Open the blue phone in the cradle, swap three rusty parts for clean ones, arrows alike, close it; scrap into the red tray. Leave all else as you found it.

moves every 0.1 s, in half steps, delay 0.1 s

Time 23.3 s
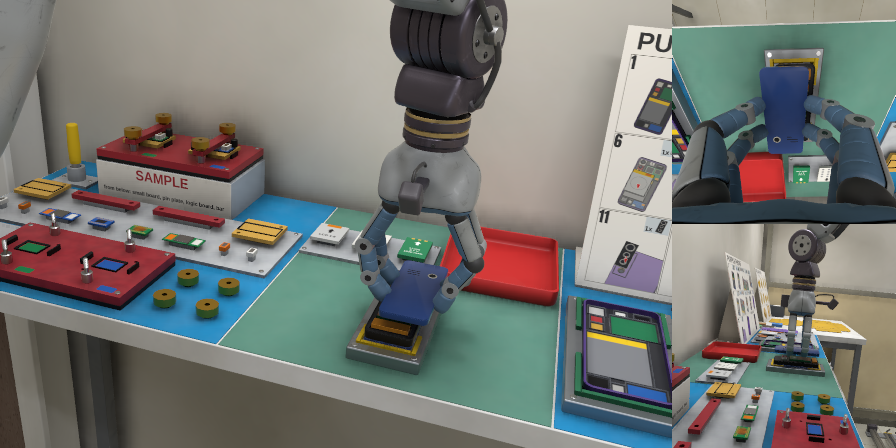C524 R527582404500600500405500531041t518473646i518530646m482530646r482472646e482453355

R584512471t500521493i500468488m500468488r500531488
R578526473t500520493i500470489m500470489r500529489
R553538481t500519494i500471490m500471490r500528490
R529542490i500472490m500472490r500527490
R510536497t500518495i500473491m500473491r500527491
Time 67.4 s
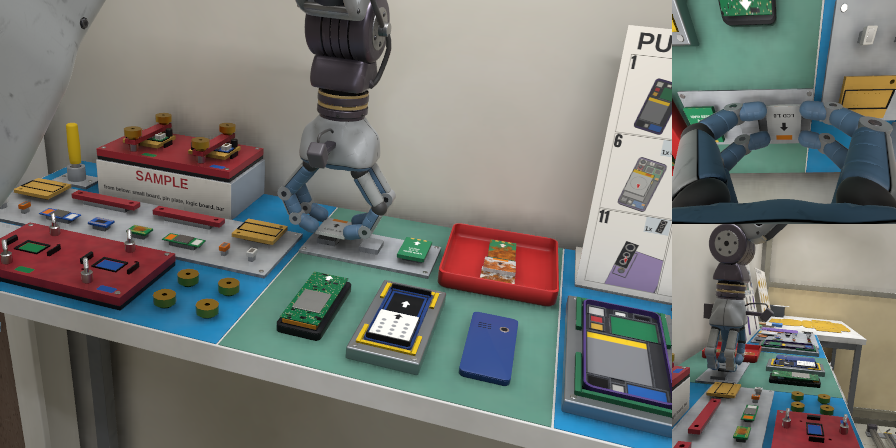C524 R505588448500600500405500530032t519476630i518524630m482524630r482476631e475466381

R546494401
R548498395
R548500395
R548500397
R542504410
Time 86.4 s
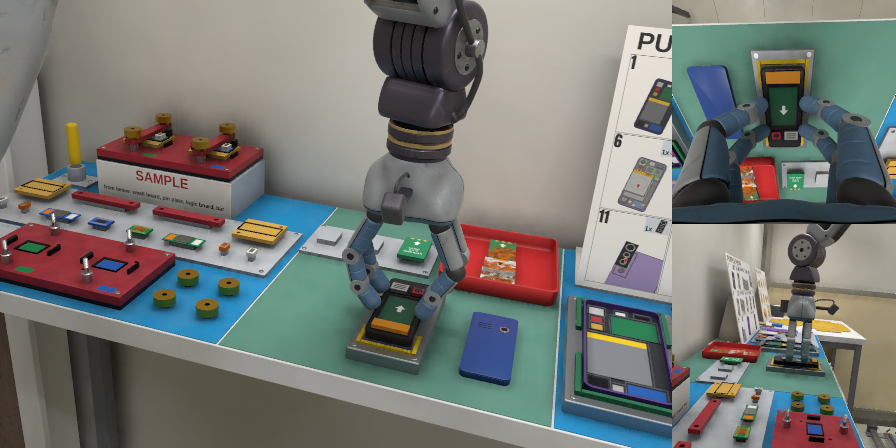C524 R521585406500600500405500530038t518473646i518527647m482527646r482473647e481453357

R505482522t500499500r500499500
R509476545
R514482569
R519492587
R520500599500502500500
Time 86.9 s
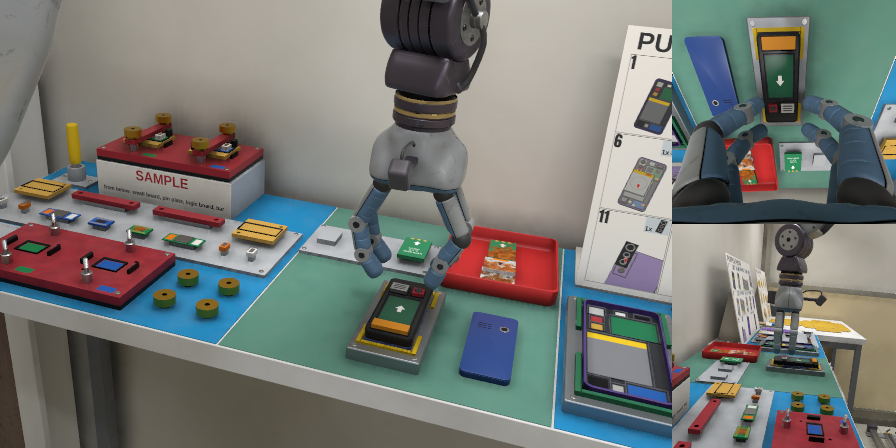C524 R523581419500600500405500530043t518471647i518529647m482529647r482471647e481456362

R522502602
R520502597
R520504591
R515506575
R511512555
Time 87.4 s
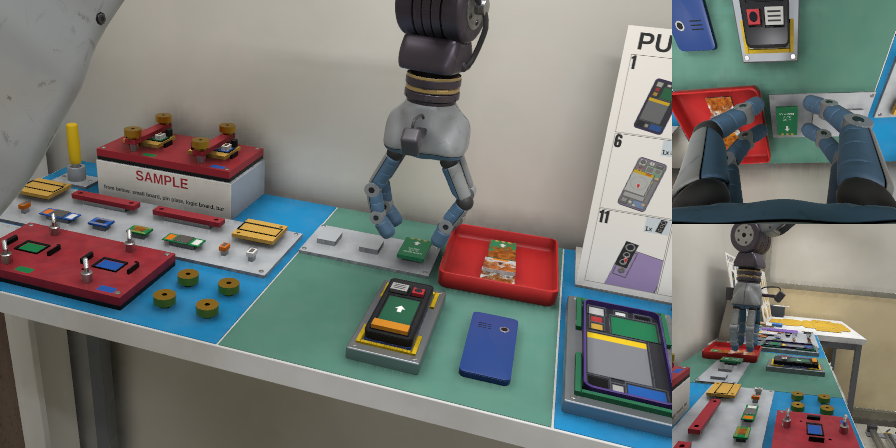C524 R528581443500600499405500531043t518471647i518529647m482529647r482471647e485467376

R506512528
R501514510
R500508500
R500506498
hold
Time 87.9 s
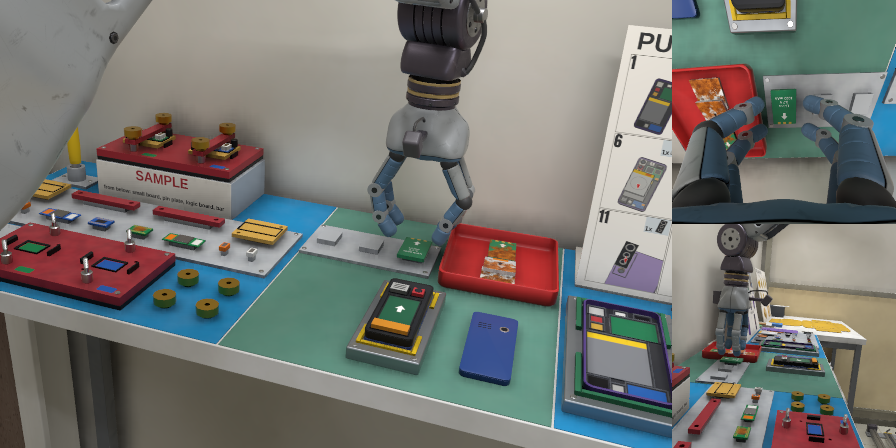C524 R529584446500600500405500531043t518471647i518529647m482529647r482471647e486470379

R500502500
hold
hold
R498506500500498500500t500503500i500497500m500497500r500503500
R498512500t500510498i500485496m500485496r500515496
R498516500t500501500i500498500m500498500r500502500
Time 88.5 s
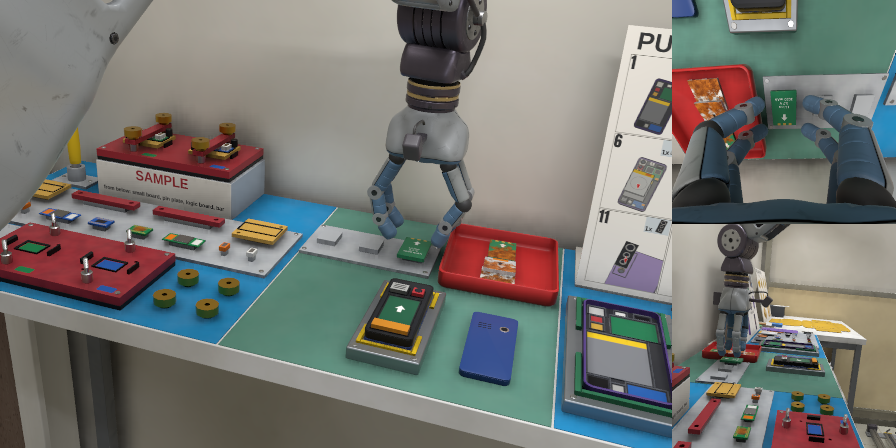C524 R528585446500600500405500530035t518474646i518525647m482525646r482475646e486471379

R500514500t500500501i500501500m500501500
R500512500t500497501
R500510500
R500508500r500499500
R500506500
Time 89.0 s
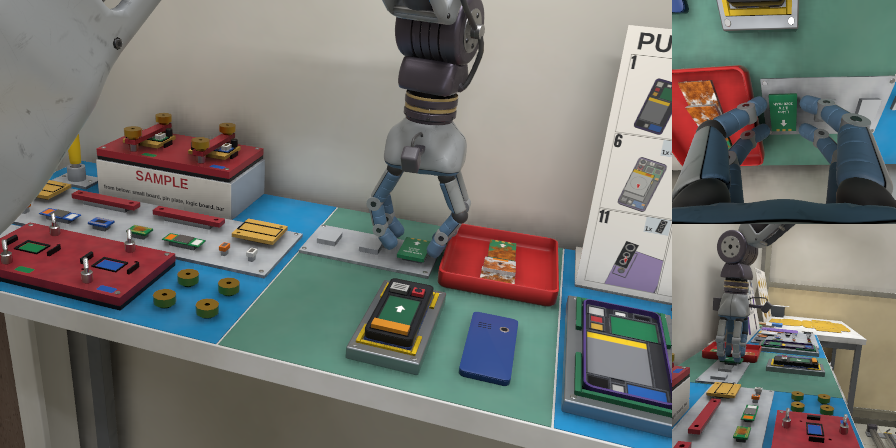C524 R528588446500600500405500530036t518474647i518526646m482526646r482474647e487472380

R500506500
R500506500
hold
R500504500
hold
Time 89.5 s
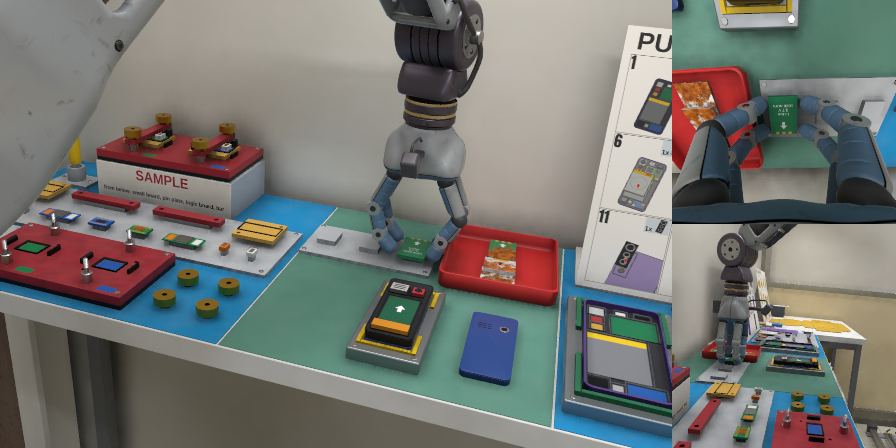C524 R528589446500600500405500530036t518474647i518526646m482526646r482474647e487473381

hold
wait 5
Rt500504500i500496500m500497500r500503500
Rt500505500i500495500m500496500r500505500
Rt500505500m500496500
Rt500501500i500501500m500496500r500505500
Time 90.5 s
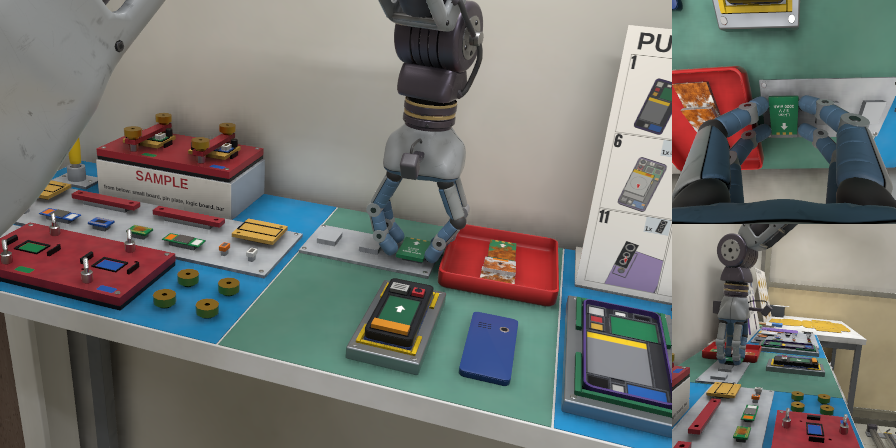C524 R528590446500600500405500530030t518477647i518524647m482524646r482477647e487473381

Rt500504498i500494498m500495498r500506498
Rt500511496i500484495m500485495r500515495
Rt500513496i500481494m500483494r500517494
Rt500506498i500490497m500491498r500509497
Rt500502500i500494499m500495499r500506498
Ri500493498m500494499r500508498
Rt500503499i500492498m500492498r500509497
Rt500504499i500490497m500491498r500510497
Rt500505498i500489496m500490497r500512496
R500504500t500506498i500488496m500488496r500513495
R500500500t500507497i500487495m500487495r500515495
R500492500t500508497i500485494m500486495r500516494
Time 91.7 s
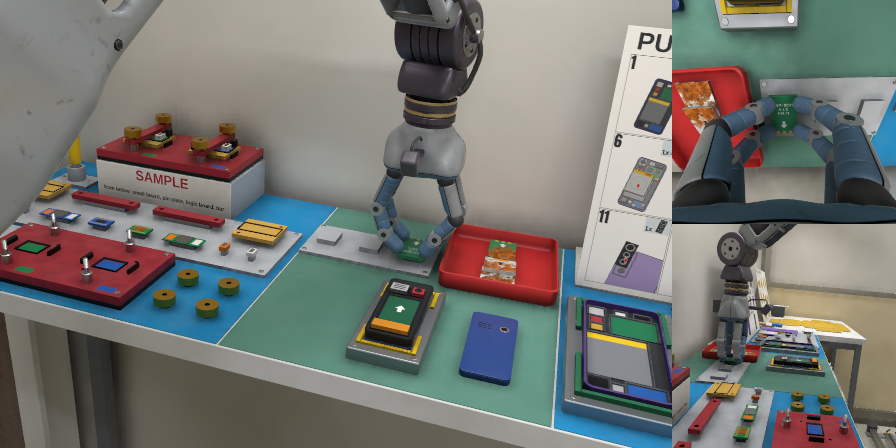C524 R528589446500600500405500530018t518484645i518518645m482518645r482481646e487472381

R500482500t500509496i500484493m500485494r500517493
R497466486t500510496i500483493m500483493r500519492
R492456459t500511496i500482493m500482493r500520492
R486460431t500512495i500480492m500481492r500521491
R481480411
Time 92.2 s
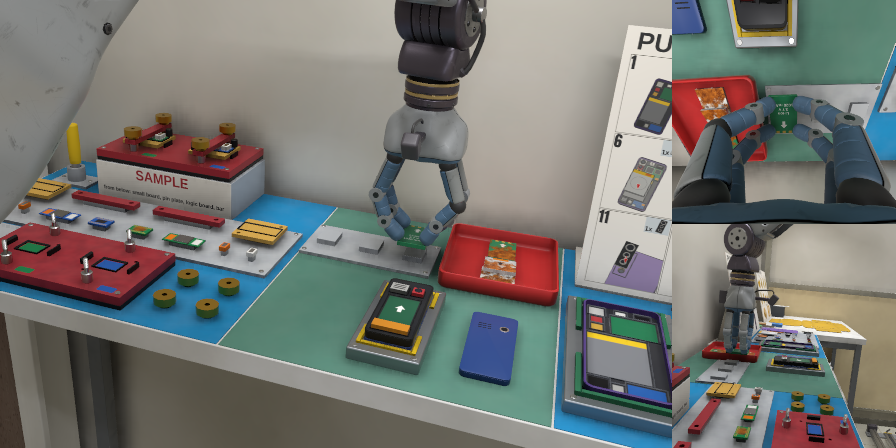C524 R527582441500600500405500530018t518484645i518518645m482518645r482481646e485468377

R480494401
R478498396
R478500398
R478502400
R481504415
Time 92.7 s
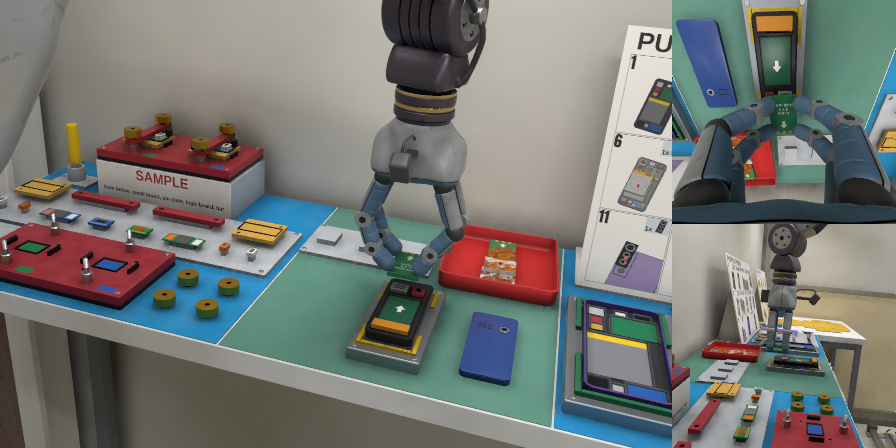C524 R522581413500600500405500530018t518484645i518518646m482518645r482481646e480453359

R486508435
R492512461
R497514484
R498512498
hold
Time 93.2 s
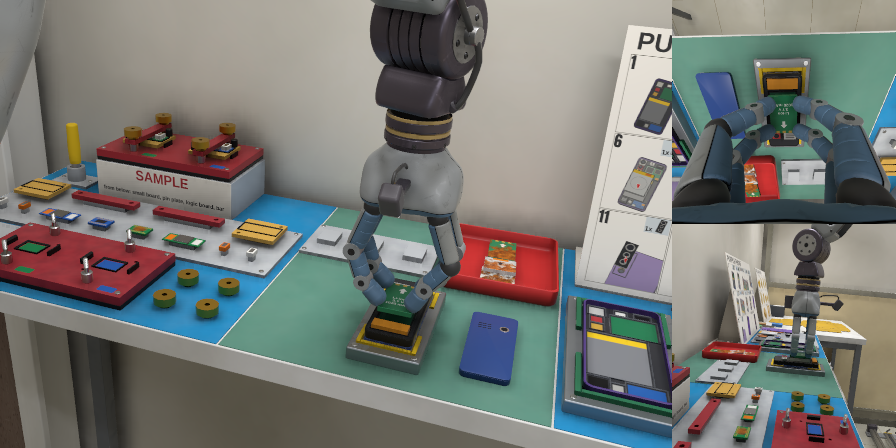C524 R520583404500600500405500530018t518484645i518518646m482518645r482481646e479451355

R500502500
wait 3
R500502500500502500500
R500506500500504500500
R500508500
R500506500
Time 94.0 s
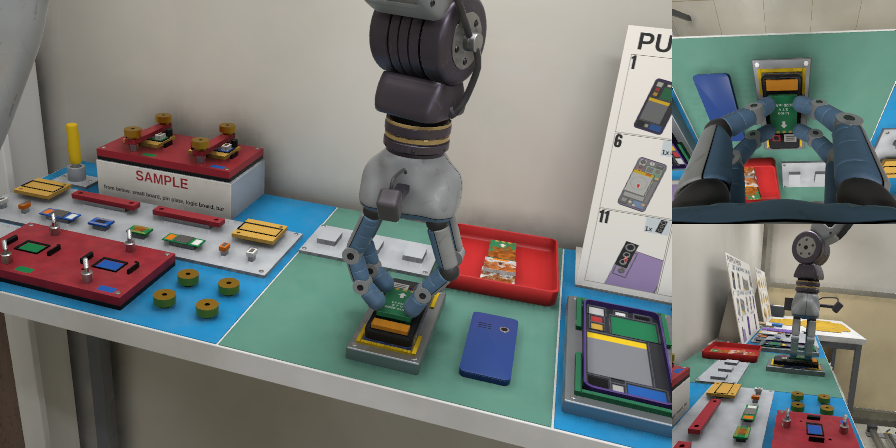C524 R520584404500600500405500532018t518484645i518518646m482518645r482481646e479452355

R500504500
hold
R500502500
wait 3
Rt500510496i500483493m500483493r500519492
R500498500t500499499i500495497m500495498r500506497
Rt500487501i500510501m500510501r500491500
R500496500t500483501i500516501m500515501r500486500
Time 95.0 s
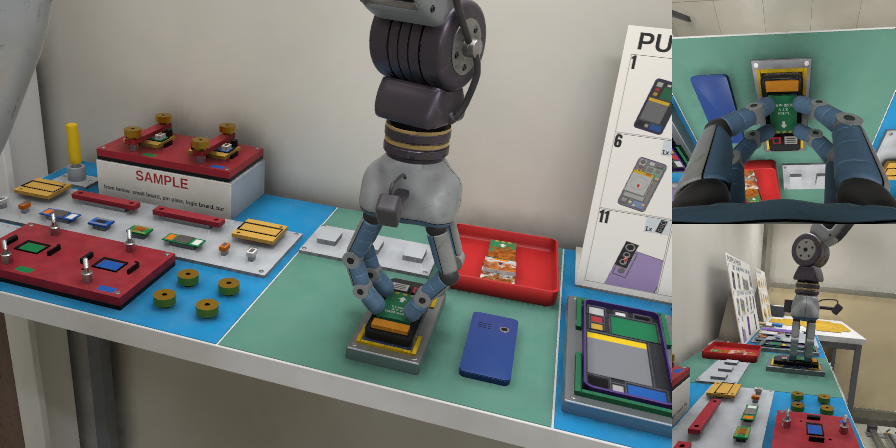C524 R520585404500600500405500532019t518483645i518517645m482518645r482481646e480452356

R500496500t500485502i500518502m500517502r500484502
R504494498i500510501m500510501r500490501
R528490494t500498500m500504500r500496500
R557486487500498500500
R587492479
